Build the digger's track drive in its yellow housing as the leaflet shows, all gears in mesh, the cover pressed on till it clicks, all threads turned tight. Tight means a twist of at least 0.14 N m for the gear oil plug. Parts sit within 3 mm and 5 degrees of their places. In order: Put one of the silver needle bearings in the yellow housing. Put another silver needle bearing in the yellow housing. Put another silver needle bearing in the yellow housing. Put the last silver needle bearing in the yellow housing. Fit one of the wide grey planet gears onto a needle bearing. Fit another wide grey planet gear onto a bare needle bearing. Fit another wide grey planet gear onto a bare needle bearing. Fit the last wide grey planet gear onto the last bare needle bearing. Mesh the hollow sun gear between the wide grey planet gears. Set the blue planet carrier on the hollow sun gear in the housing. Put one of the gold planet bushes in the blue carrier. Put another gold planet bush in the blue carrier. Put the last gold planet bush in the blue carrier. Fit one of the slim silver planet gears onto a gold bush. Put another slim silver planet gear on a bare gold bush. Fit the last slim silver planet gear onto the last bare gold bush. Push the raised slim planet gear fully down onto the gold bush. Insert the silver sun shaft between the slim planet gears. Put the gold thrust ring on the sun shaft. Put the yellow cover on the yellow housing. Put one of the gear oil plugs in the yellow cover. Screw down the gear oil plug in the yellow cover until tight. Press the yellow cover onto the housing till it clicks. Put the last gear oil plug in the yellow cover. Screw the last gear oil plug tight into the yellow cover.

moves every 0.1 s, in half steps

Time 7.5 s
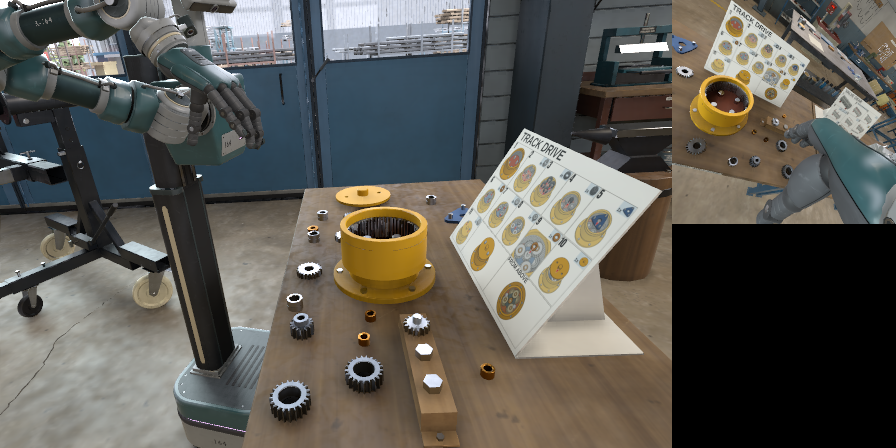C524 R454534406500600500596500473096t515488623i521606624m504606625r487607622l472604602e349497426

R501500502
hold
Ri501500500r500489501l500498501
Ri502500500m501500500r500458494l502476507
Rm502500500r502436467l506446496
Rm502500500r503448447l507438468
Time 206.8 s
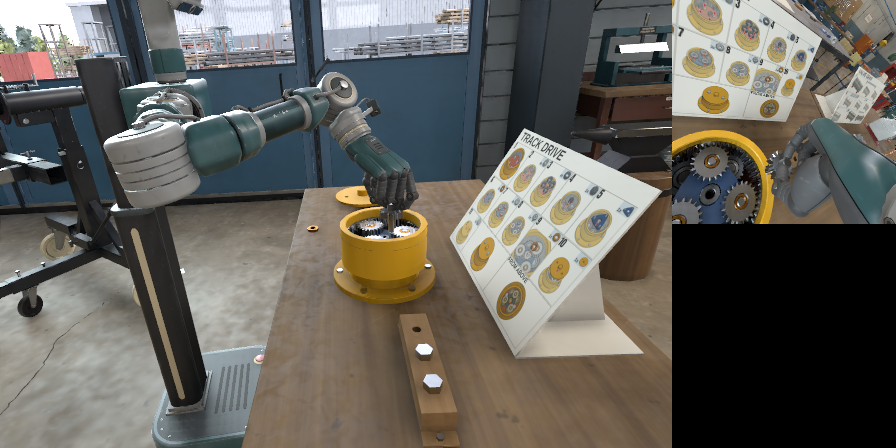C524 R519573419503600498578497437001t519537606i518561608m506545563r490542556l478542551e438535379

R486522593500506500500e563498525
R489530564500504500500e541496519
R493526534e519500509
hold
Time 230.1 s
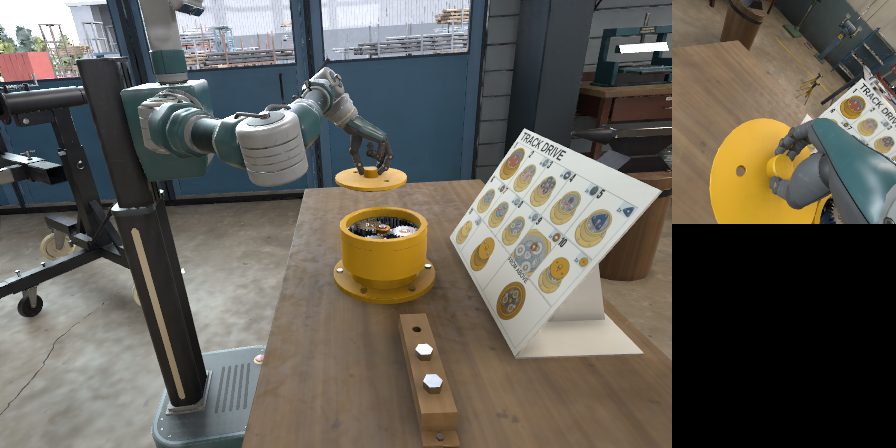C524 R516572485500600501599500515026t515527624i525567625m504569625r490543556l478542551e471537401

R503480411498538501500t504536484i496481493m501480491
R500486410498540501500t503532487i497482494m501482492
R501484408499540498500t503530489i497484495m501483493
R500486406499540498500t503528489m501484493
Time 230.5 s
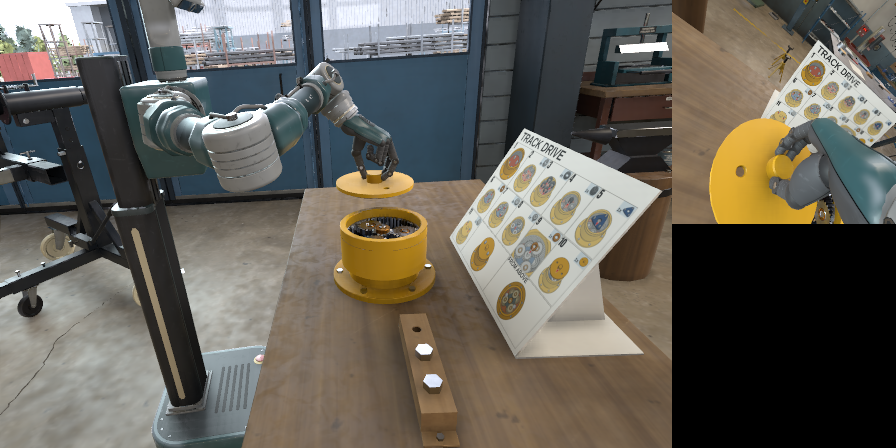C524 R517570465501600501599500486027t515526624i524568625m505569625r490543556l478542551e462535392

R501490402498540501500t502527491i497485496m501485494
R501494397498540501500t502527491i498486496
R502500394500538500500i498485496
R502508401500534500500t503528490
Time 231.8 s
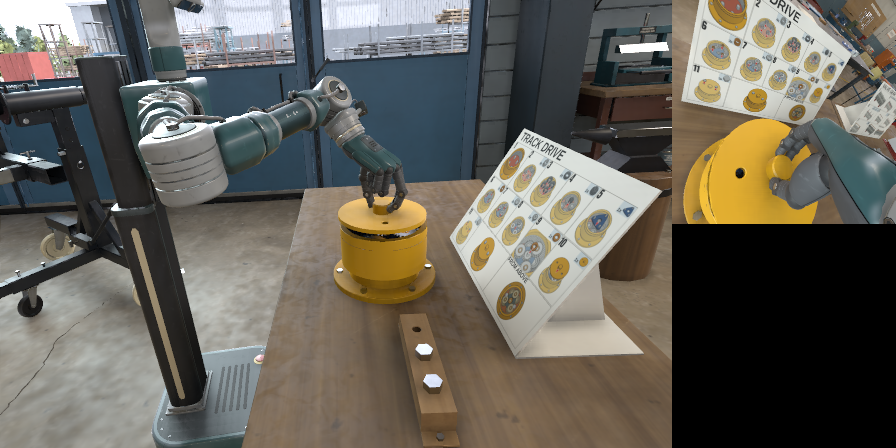C524 R518576435500600500586500450027t515526624i523567625m506569625r490543556l478542551e444536381

hold
Rt504533487i498483494m500483492
Rt504532488m500483493
hold
Rt504531489i497484495m500484494
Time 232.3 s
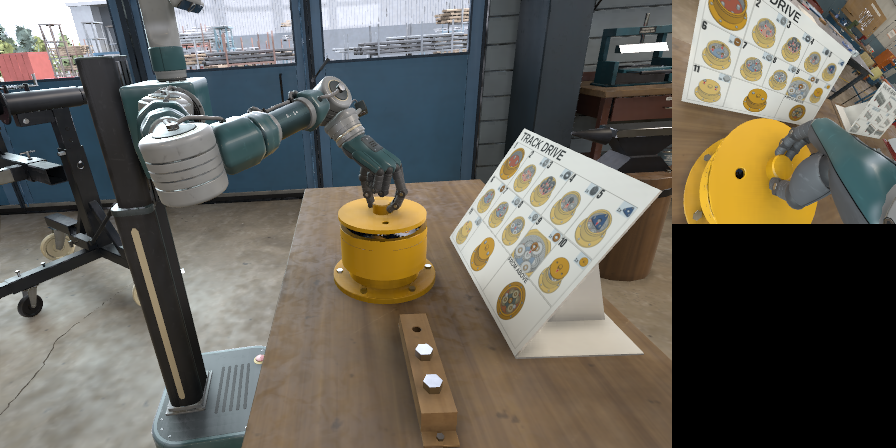C524 R518576435500600500586500450027t515526624i524567625m506569625r490543556l478542551e444536381

Rt504530489i497485495
R499496503497504499500t504529490m499485494
R501500506497510499500
R501506506497510499500t503528490i497486496
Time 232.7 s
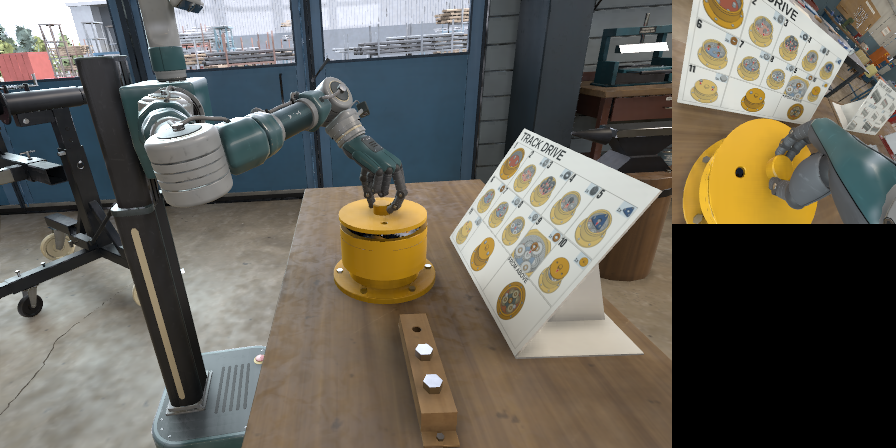C524 R518577435501600499584499446027t515525624i524567625m505568625r490543556l478542551e446536382

R500510504
R498510501
R496508502t503531489i498484495m501484493
R496512502
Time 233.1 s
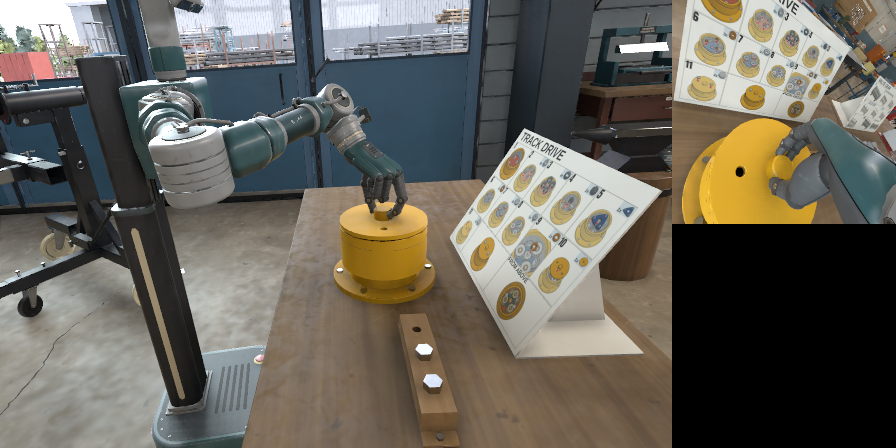C524 R518580435501600499584499445027t515526624i523568625m506569625r490543556l478542551e447537383

R497516503t503532488i498483495
R497524503
R499534503e497502497
R499538503499500503500t504535486i498483494m499483493e497504497
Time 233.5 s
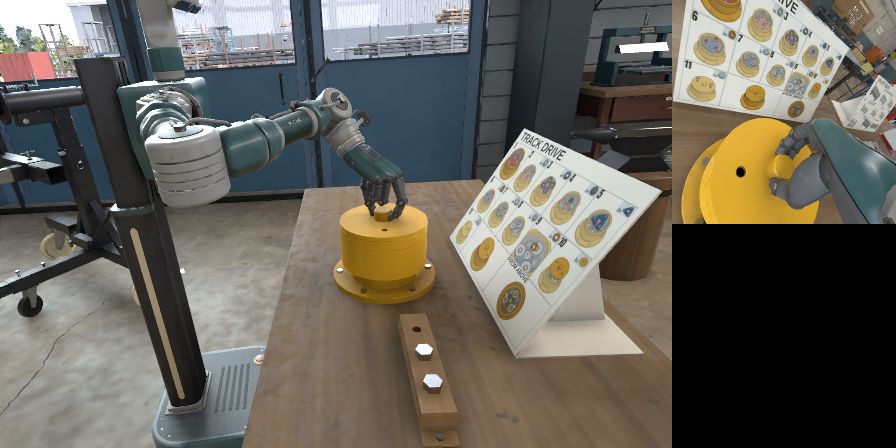C524 R518581435503600499583497445027t515526624i524567625m506568624r490543556l478542551e446537382

Rt505541481i497479492m499480492e497506497
Rt506545477i497477491m499478491
Rt507547475i496476491m500477490
Rm501476490
R498526501m502477490
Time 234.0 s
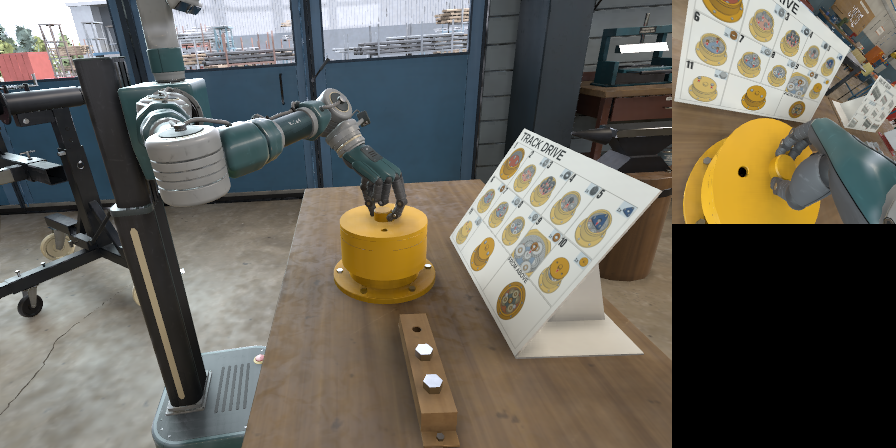C524 R518581435503600499584497445026t514527623i523567625m504568624r490543556l478542551e446537383

R498516501t507543478i497478492m502478491
R498506501t506540481i498479493m501480492
R497496503t506538483i498481493m501481493
R497490503t505536484i498482494m501482493
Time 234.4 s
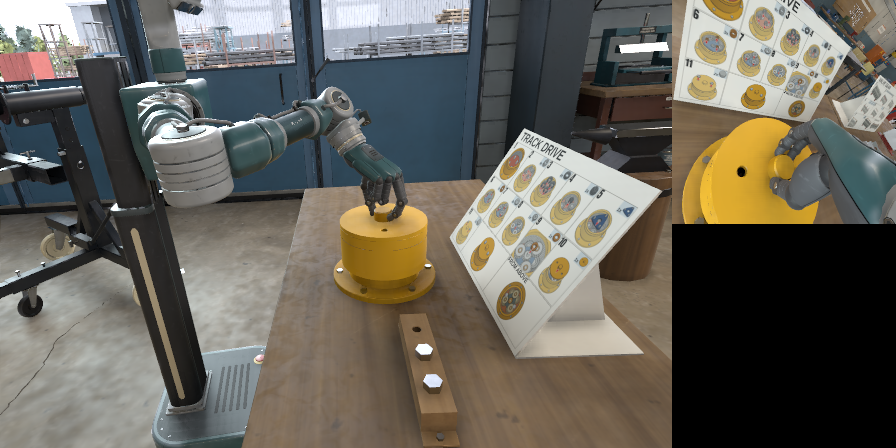C524 R518581435501600499583498445026t515526624i525566625m505569624r490543556l478542551e447537383

R497486503t504534486i497484495m501483494
R497484503t504532487i497485495m501484494
Rt503530489i496486496m501485495
Rt503528490i497487496
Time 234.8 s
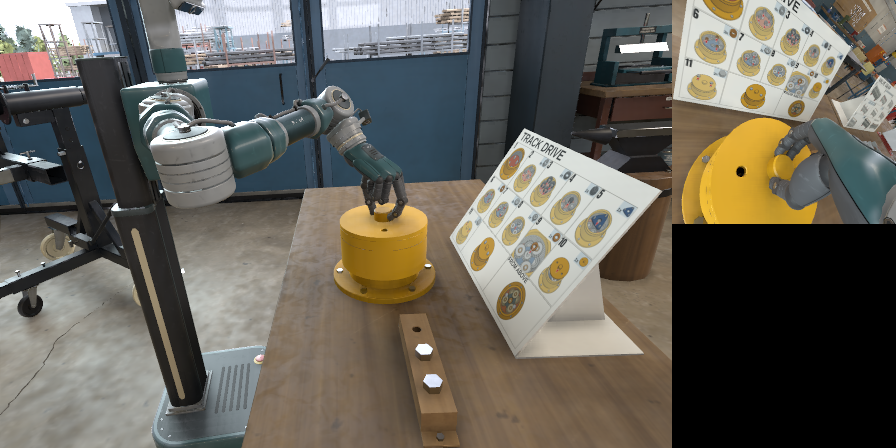C524 R518580435501600498584499445027t515526624i525567625m505569625r490543556l478542551e447537383

Rt503527491m500486495
Rt502525492i497487496m500487495
Rt502523492i497489496
R499492503t502522493i497489497m501488495
R499498503t501511498i499494499m501494498
Rt501500500i501500500m501500500
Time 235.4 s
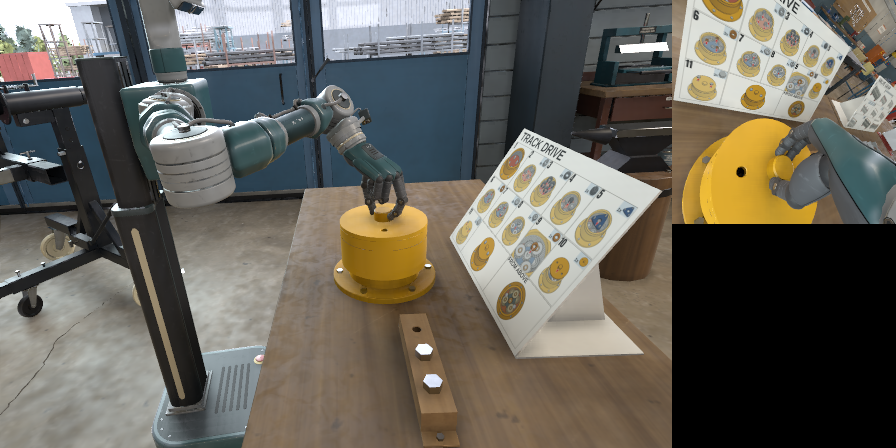C524 R518580435501600499583498445028t515525624i524567625m505569625r490543556l478542551e447537383

Rt500499500i501501500m500501500
Ri500502500m500502500
Rt500499500i500503500m499502500
Rt500498500i500503500m499502500
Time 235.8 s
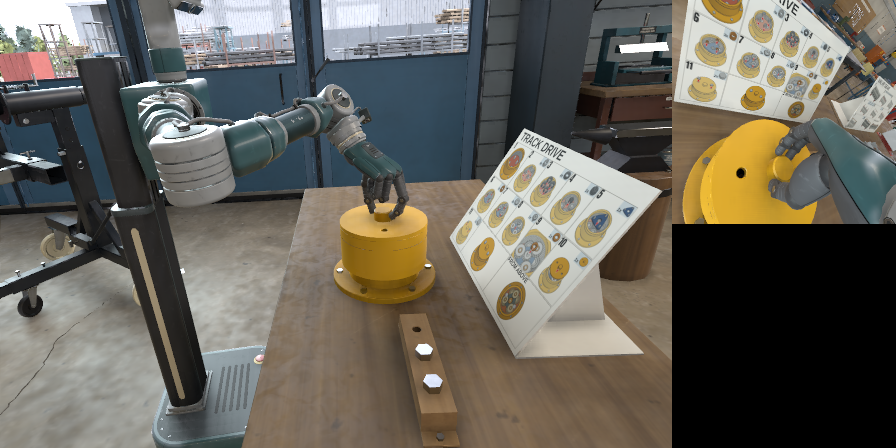C524 R519579435501600499584498445033t515523624i525570626m505572626r490543556l478542551e447537383

Rt500491500i500508500m500508500r500500503l500499503
Ri499507500r500499504
R496500502t500494500m502504500r500498507l501498506
Rt500499500l500499503
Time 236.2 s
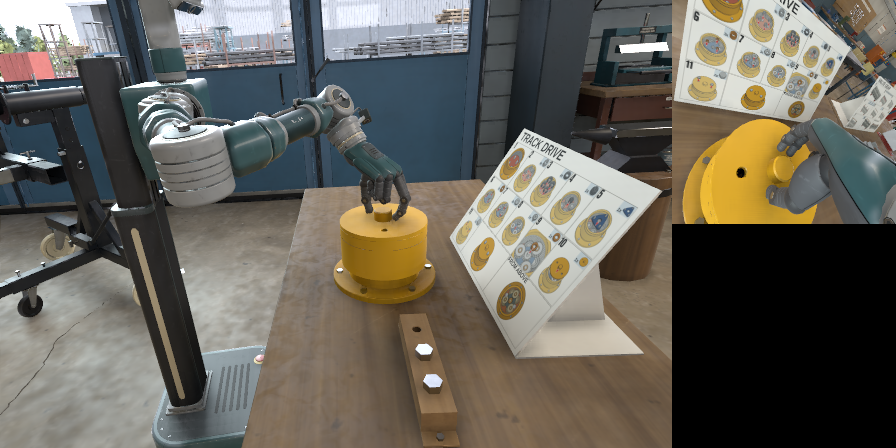C524 R519580435501600499584498445048t515515624i524577626m506579626r490541561l478540555e447537383

Rr500501504l500500503
Rr500500502l500500502
Rr500500502
Rr500499502
Rl501500501
hold
R496490502
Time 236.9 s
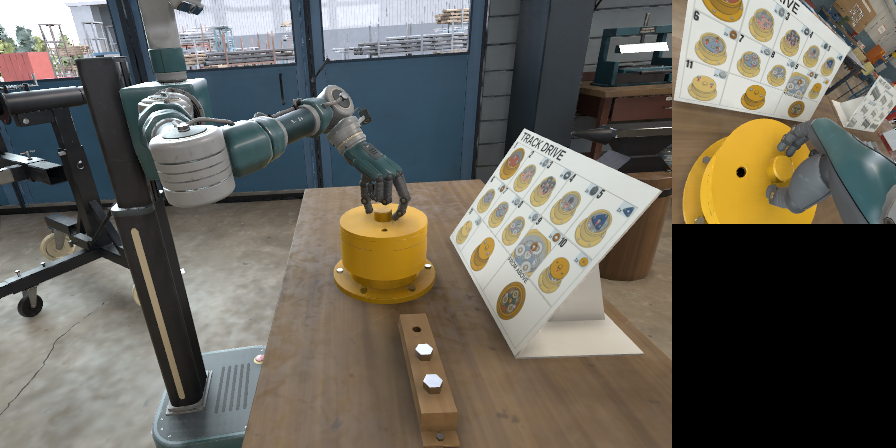C524 R518580435501600499584498445047t515516624i524578626m506578626r490541566l479540559e447537383

R496476502l500499501
R498464501502500499500
R499458503
R497468503
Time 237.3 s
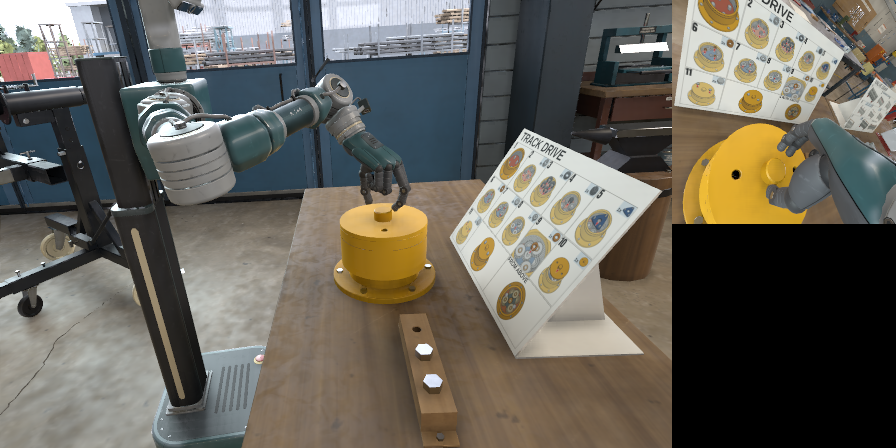C524 R518574435501600499583499445047t515516624i524578626m506578626r490540566l478539559e447536383

R497484503
hold
R498498501
hold
Rt500499500i499502500m500499499
Rt500493501i498509501m499488494
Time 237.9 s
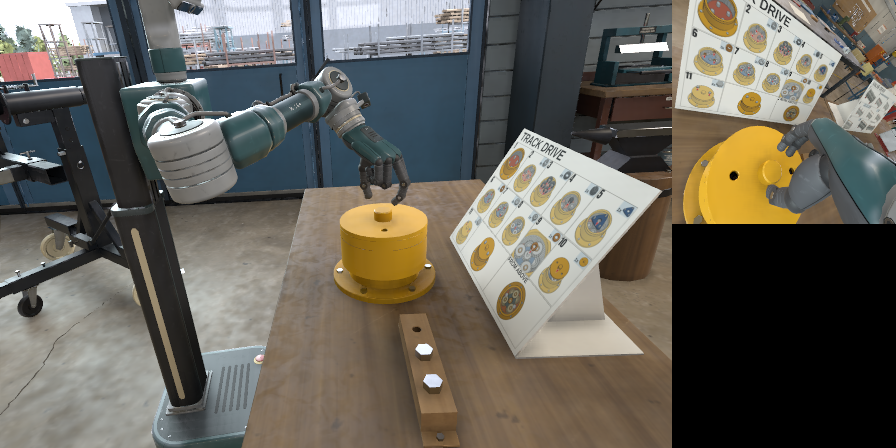C524 R518572435501600499583499445047t515516624i524578626m506578626r490540566l478539559e447535383

Rt500484501i495518501m499474479
Rt500477499i494523498m499468460
Rt501479498i494519497m500479461
Ri498511497
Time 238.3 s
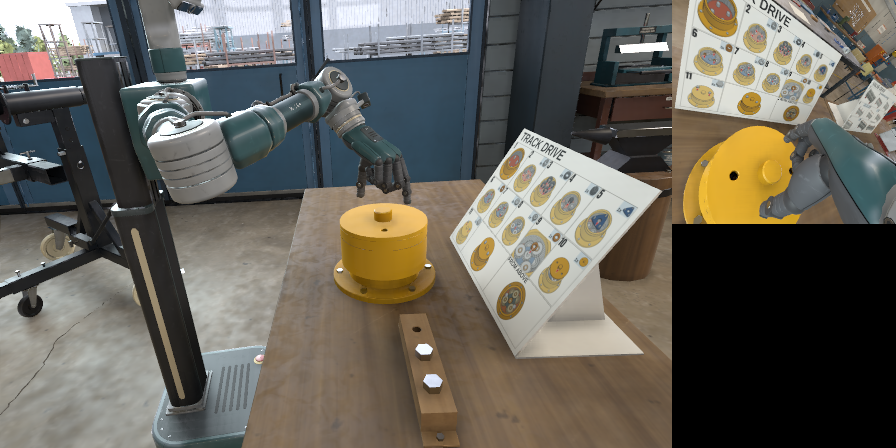C524 R518572435501600499583499445064t515494624i518602625m505545588r490540566l478539559e447535383

Ri497504499m501499488
Ri499500500m501499494
Rm500499495
hold
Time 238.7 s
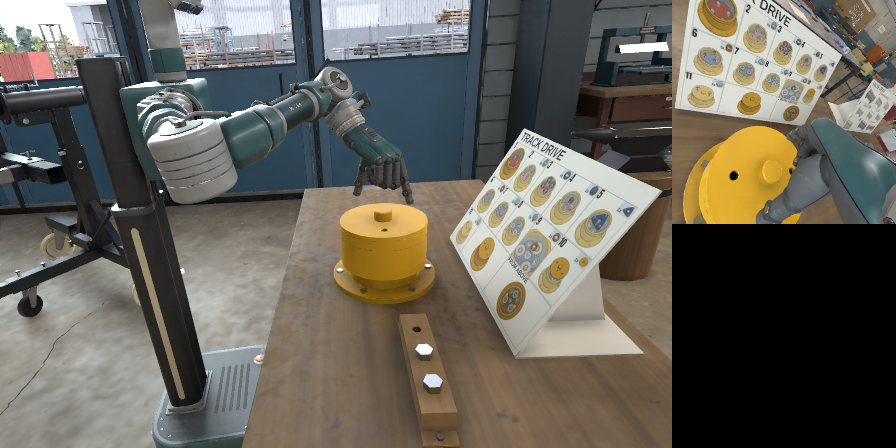C524 R518572435501600499583499445071t516488623i516605624m506544575r490540566l478539559e447535383

Rm500500499
R500502489t499509501i499495501
R500508465t499515501i499489501
R501516436501500502500t500515499i500489501
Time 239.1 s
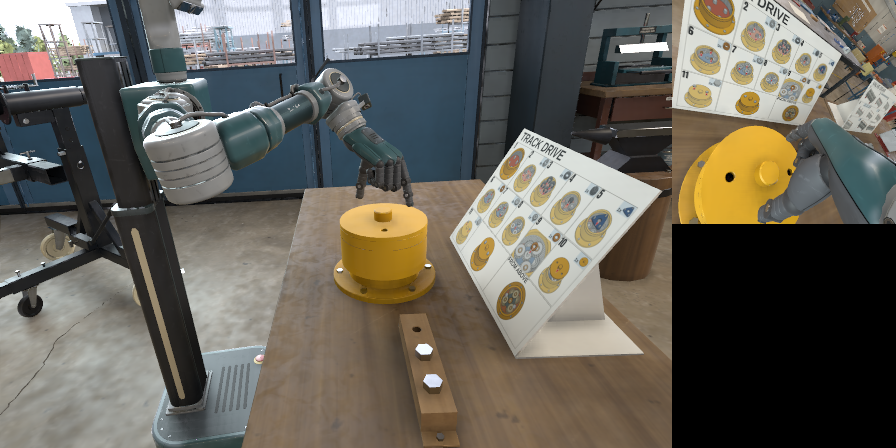C524 R519573432501600499584499445060t515496624i515600625m506544574r490540566l478539559e445535382

R501524412t500511494i500488496
R502528399500498500500t500510487i500487488
R504528394t501511484i501486483
R504528395501498497500t501510488i501489487
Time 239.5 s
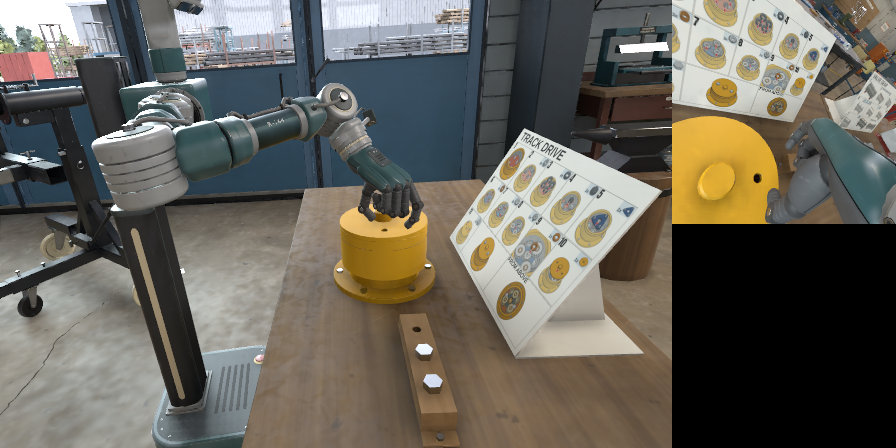C524 R520578412500600499584500446035t516512613i515581614m506544574r490540566l478539559e431535376

R503530396502498499500t500504497i500498499
R503530396t500513497i501489499m500500498r500500498l501500498
R504528394499498498500t500502498i500498498m500500499r500500501l501500500
R504530395499498498500i500500496m500500501r500500501
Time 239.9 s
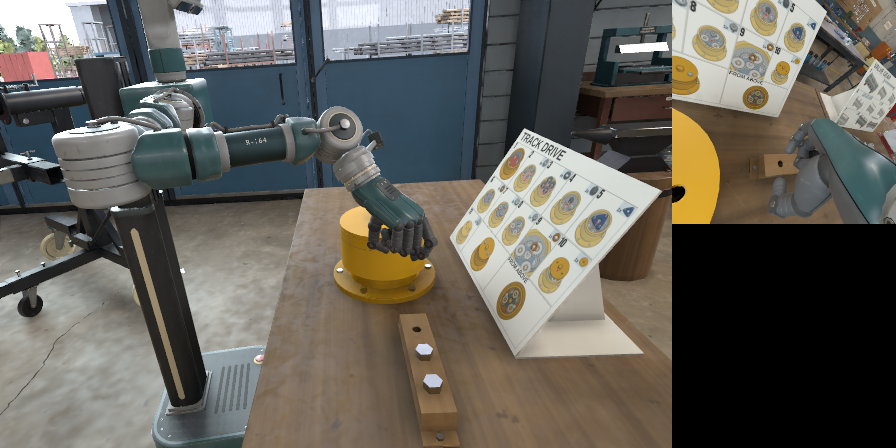C524 R521585390500600500585500447019t516523607i517571609m506544573r490540565l479539558e420533374

R504530394499498498500t500497499i500501498m500500501r500500501l500500501
R503532396500498500500i500500499
R504530395500498500500i500499500
R503530398501498497500
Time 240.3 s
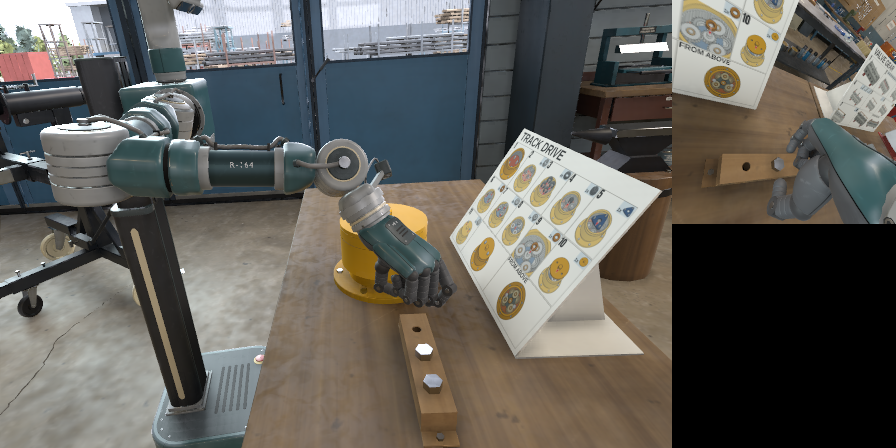C524 R522592367499600500586501449023t516520606i517573607m506544574r490540566l479539559e418532374

R504532400501498497500
R503532411
R503528433
R499520459
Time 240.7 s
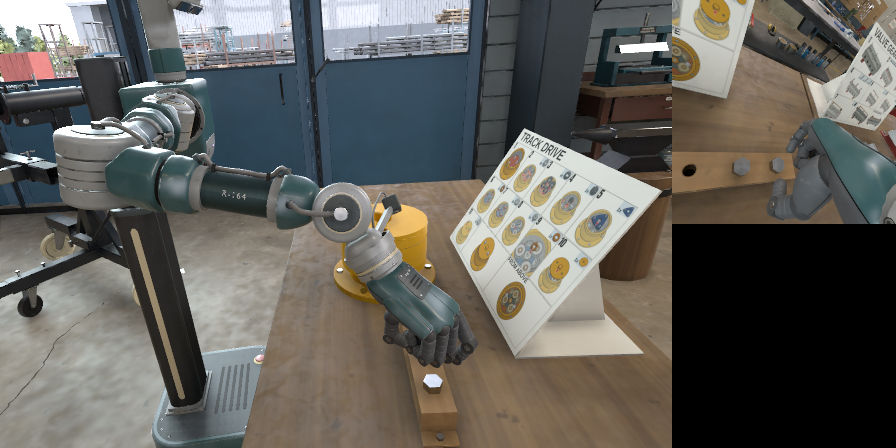C524 R523599348500600501586501449023t516520606i516574607m506544574r490540566l479539559e421533374

R497508484
hold
hold
hold
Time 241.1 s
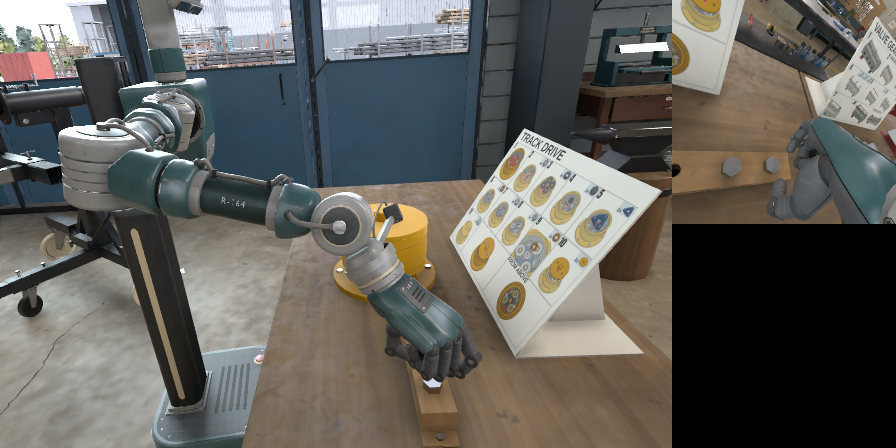C524 R523600346500600501586500449023t516520606i516574607m506544574r490540566l479539559e421534374

R503512501500498500500t500501500i500498500
R507524501t500502500i500497499
R508532503500498500500t501511498i502489496m500500497r500500498l500501498
R506532504t500502500i500498500m500500499r500499500l501500500
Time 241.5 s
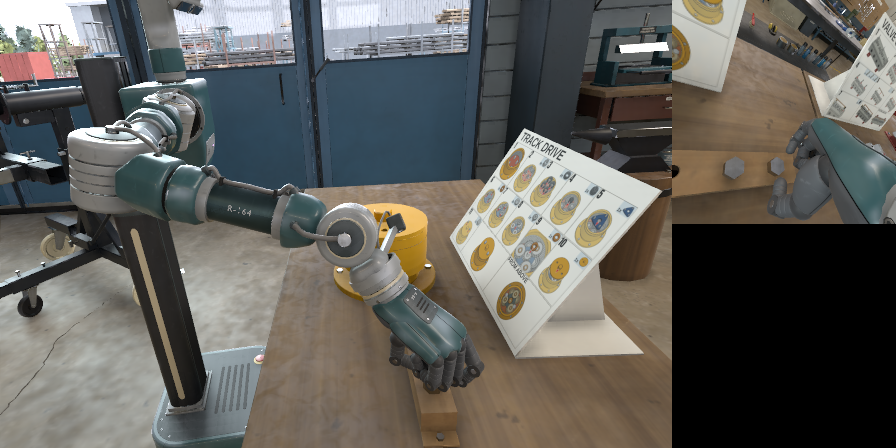C524 R525605346500600501587500450018t516523606i517570606m506544574r490540566l479539559e424535375

R501528502t500499501i499502502m500500501r500500501l500500501
R499522503m500500502r500500501
R497510503
Ri500501500
